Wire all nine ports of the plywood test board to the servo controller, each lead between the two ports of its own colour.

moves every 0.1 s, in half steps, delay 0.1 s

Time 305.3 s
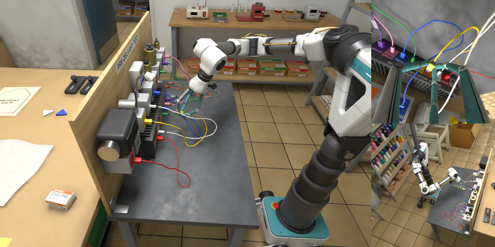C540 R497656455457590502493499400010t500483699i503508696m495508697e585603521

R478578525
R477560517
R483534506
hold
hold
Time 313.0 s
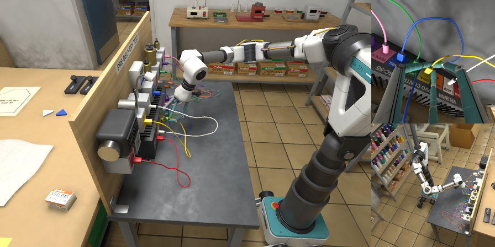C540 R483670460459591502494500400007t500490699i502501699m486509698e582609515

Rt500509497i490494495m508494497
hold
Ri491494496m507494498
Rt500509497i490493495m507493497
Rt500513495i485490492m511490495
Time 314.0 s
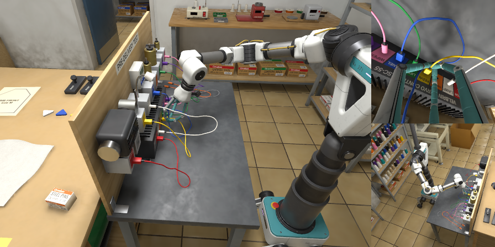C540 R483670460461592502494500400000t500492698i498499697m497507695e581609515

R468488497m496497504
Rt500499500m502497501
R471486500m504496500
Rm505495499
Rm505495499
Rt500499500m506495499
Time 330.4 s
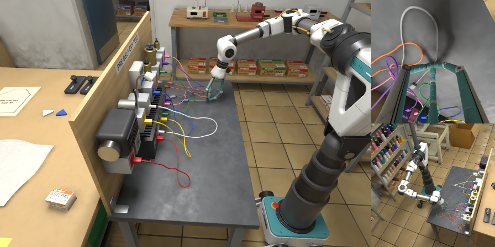C540 R538680520475597495520500402000t500497701i502505700m495503701e636580546

R565500464499506498500
R563500460499508498500
R559500456499508498500
R556500453499508498500
R555500451499508498500
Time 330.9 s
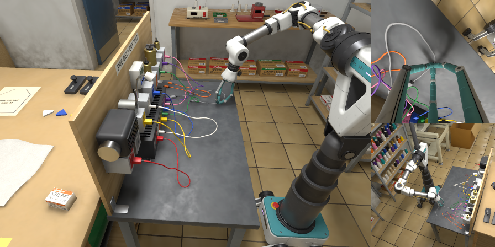C540 R551680513475597497514500401000t500497701i502505700m495503701e643572546

R554500449499510498500
R551500448500510500500
R551500448500508500500
R548500450499508498500
R542500457499508498500i483487491m521488490
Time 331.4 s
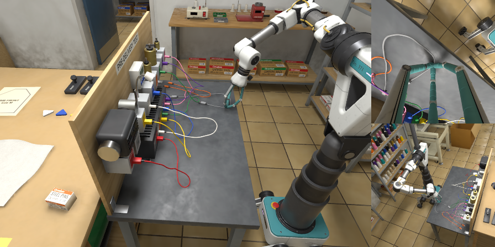C540 R561680503475597498508500400000t500497701i502505700m495503701e646568546

R529500472t500511495i490491494m514492493
R517500484t500496498i503498498m501500497
Rt500487499i511503500m491505499
Rt500486499i511504500m490506499
Rt500488500
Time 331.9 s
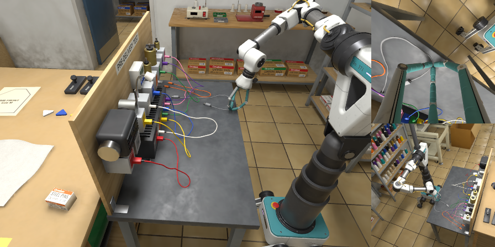C540 R566680498475597499505500400009t500488699i508505699m490505699e646568546

Rt500493500i507504501m497502500
Rt500499500
R501496497t500502500i506503502
R498476501t500503500i506503502
R493456510
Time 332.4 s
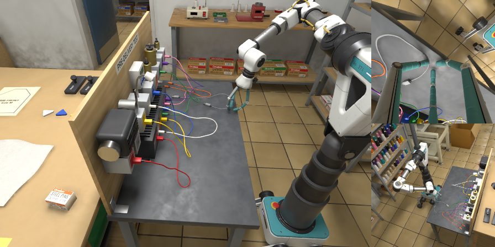C540 R566680498476597499505500400023t500481699i514508699m485509699e646568546

R477442532501496502500i501500500
R460442558501494502500i498499499
R445450582500492504500e523484496
R435456595500490504500i498499500e517492499
R433460600501490506500
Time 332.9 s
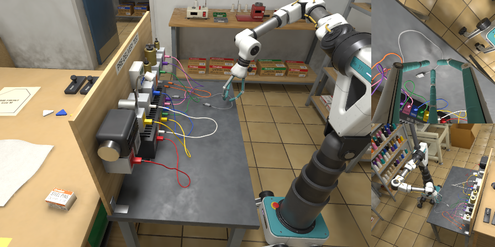C540 R558669510474597498508500400023t500483699i516509699m485509699e650563546

R434462598501490506500
R446468579500492504500
R459474560500494504500
R477484532
hold
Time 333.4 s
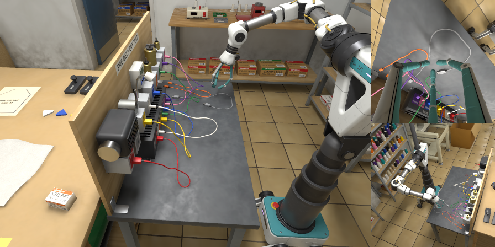C540 R545662528472596496515500401023t500483699i515509700m485509699e650564546

hold
hold
R487510495502504499500t500497500i502501500m498501500
R471524493501506497500
R456538491500510496500i502501500m498501500
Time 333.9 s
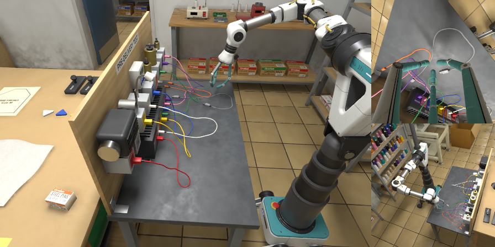C540 R543663529471596496514500401025t500481699i516509700m484509699e649565546

R448544493500512496500
R452548491500512496500
R457546493502512495500
R466542493
R474536496
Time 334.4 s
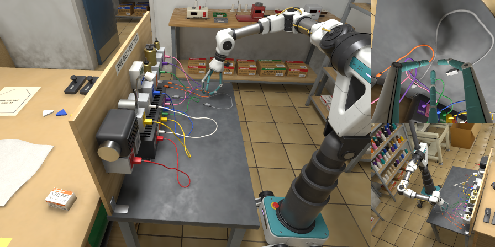C540 R533673528475597498506500400028t500480699i518510700m482510699e637579546

R481534497
R488530499
R492520497
hold
hold
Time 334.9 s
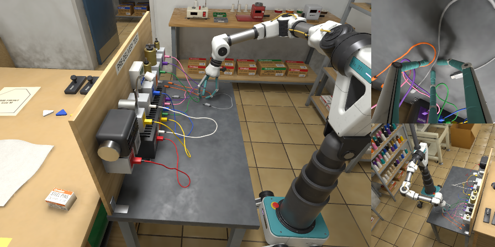C540 R529680528476597499505500400027t500480699i516509698m482510699e632585545

Rt500502500i500500501m502499500
Rt500505500i498499501m504498500
hold
R502502499t500505500i498499501m504498500
Rt500505500i499499501m504498500
Rt500505500i499499501m504498500
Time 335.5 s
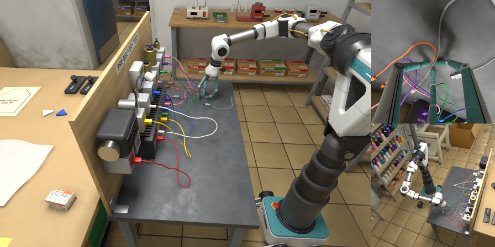C540 R529680528476597499505500400017t500485699i512507698m487508699e631586545

Rt500505500i499499501m504498500
Rt500505500i499499501m504498500
Rt500505500i499499501m504498500
Rt500505500i499499501m504498500
Rt500505500i498498501m504497500
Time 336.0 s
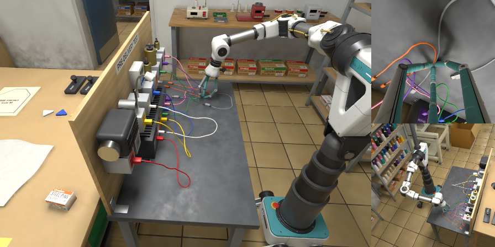C540 R529680528475597499505500400005t500493700i509506698m493504699e631585545

Rt500506500m505497500
Rt500507499i497497500
Rt500503499i496497500m507496499
hold
Rm503498498
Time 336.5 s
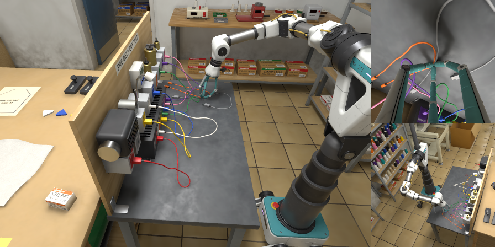C540 R529680528475597499505500400003t500495701i508506700m494504701e631585545

Ri495496499m503498498
Rt500505498i497498499m506496498
Rt500510496i491494496m512493495
Rt500515494i485491493m518489492
Rt500517493i482489492m522487490
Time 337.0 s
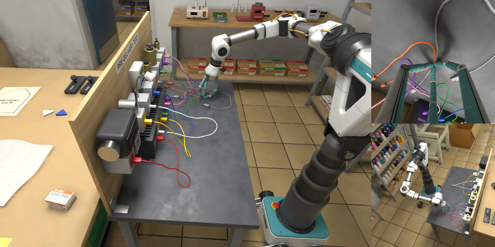C540 R529680528475597499505500400001t500495700i508505700m494504701e631585545

Ri482489492m521487490
hold
hold
hold
hold
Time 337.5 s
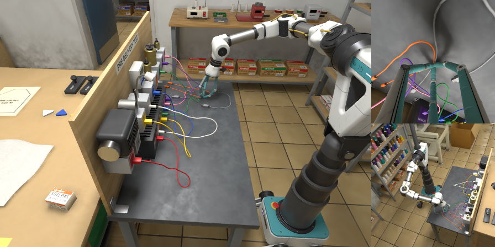C540 R529680528475597499505500400000t500497700i506504699m495504701e631585545

hold
R522502505500496500500
R541502512500490500500
R557500518500486500500
R565500521499486498500
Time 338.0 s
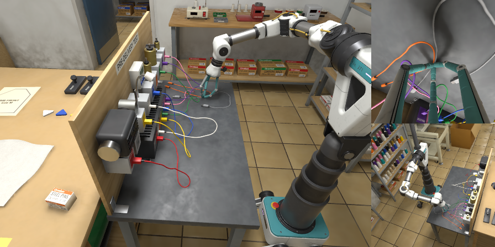C540 R531680529475597498507500400000t500497700i505504699m495504701e634583546

R564500526499486498500
R565500528499484498500
R566500529500484500500
R564500530500486500500
R562500531500488500500
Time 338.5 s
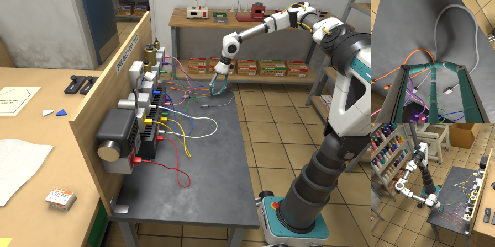C540 R544680534475597495518500402000t500497700i505504699m496504700e643572546

R561500534499488498500
R560500536501488497500
R559500537501488497500
R559500537500488500500
R559500537500488500500
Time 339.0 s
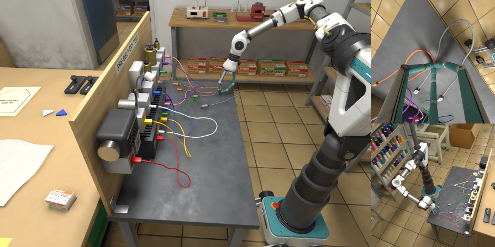C540 R557680542476597493527500404000t500497700i505504699m496504700e650562545

R559500539500488500500e528480494
R557500538502488499500e526486495
R553500535500488500500
R547500531500490500500t500515494i485490493
R532500518t500508496i491493495m512491493
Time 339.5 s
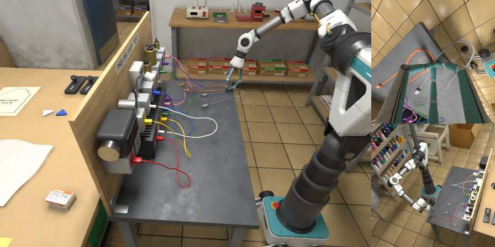C540 R569680550476597491536500407000t500497700i505504699m496504700e657556544

Rt500494499i503500499m498499497
R507500501t500485500i511505501m488505499
Rt500484501i513506502m488506501
Rt500486501i513507502m491505501
Rt500492501i511505502
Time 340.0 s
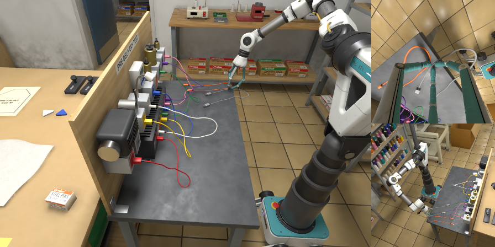C540 R572680553476597490538500408017t500484699i511507698m486508699e659554543

Ri510505502
R503498497i509504502
R500480496i509504502
R495460489t500501500
R475446474501506502500t500503500i505502502
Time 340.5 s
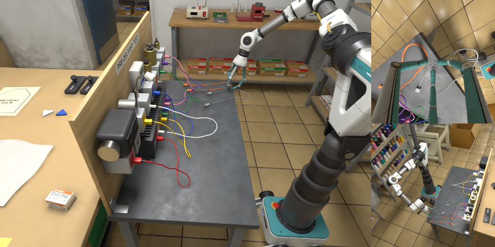C540 R572679553477597490538500408030t500476700i519511699m483509699e659554543

R456442456500514504500t500504500i496498500
R435446439499522507500i494497499
R423454427497526508500i494497499
R419458423496528511500e473520508
R421462426498526510500
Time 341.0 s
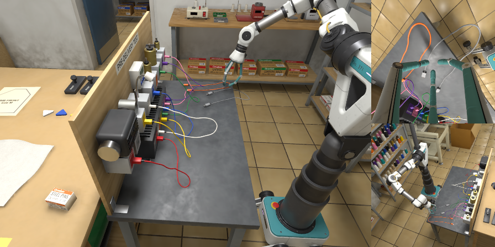C540 R562668544472596493528501404027t500481700i518510700m483509699e658550543

R434466437497522508500
R452474452498518505500
R474484472
R490492487
hold
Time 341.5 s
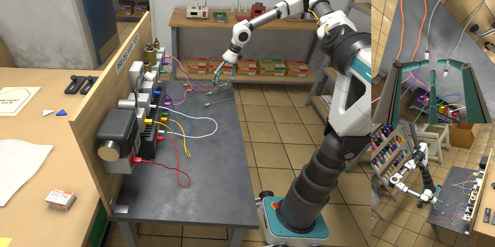C540 R548662532466594496512500401026t500481700i517509700m483509699e652555544

hold
R501498497
R499498494499498503500t500498500i502501500m498501500
R493502479498492505500t500497500i503502500m497502500
R484506459497482508500
R474510437497472512500
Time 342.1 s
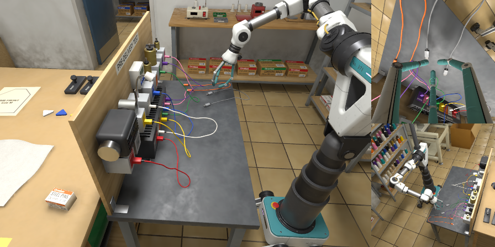C540 R547662531465594495513500401030t500479700i518510700m482510699e652555544

R465514423496464515500
R462516416495462518500
R462516416495462518500
R467514427496466515500
R475510441497472512500
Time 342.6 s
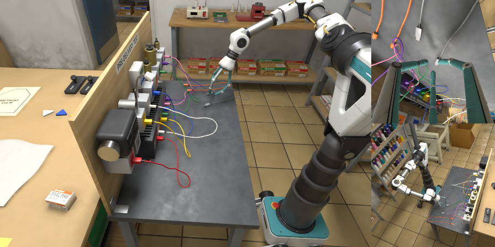C540 R539665514458589482538499408032t500478700i520511700m480511699e648563546

R485506463
hold
R499498492
hold
hold
R507518501500496500500t500498500i501501500m499501500
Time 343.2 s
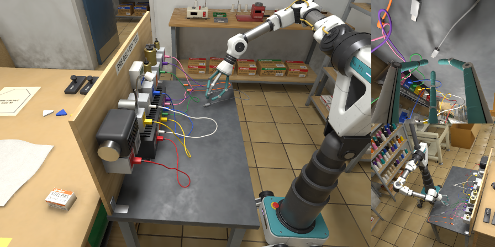C540 R535667506456586475549500413032t500478700i520511700m480511699e645568546

R511538504500494500500
R511552506499492498500
R506550504
R504546500
R504538498
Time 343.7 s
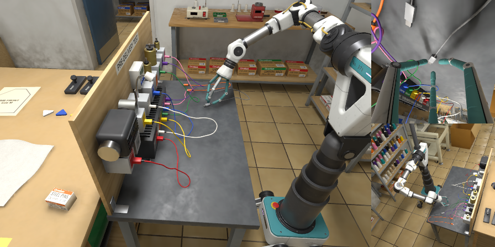C540 R536675507458587473553499415035t500476700i521512700m479512699e644571546

R503524497
Ri503500501
Ri507501502
Rt500504500i504499503m502499500
Rt500506500i502498503m504497500
